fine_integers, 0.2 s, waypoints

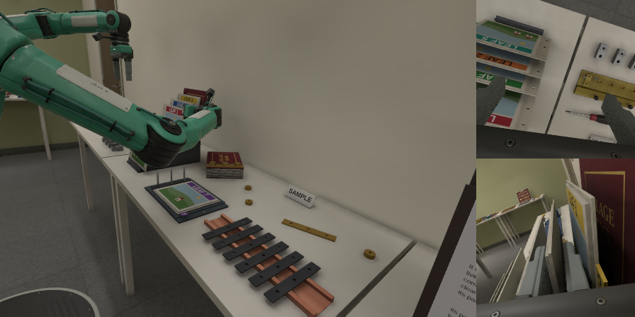R 721 0 245, 11 99 0, 97 -11 -20, 18. L 543 198 363, 0 0 -100, 0 100 0, 110. Base. Camera 97 -930 395, 69 66 -31, 71 -71 6
72127,27,24481,-13728,-9980,-11369,1818,54332,19823,36316,-1,-31397,2,11000,0,0,0

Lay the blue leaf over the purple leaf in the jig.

72125,-44,24482,-13755,-9867,-11304,18,54323,19769,36307,0,-31407,-1,11000,-25,-37,-1
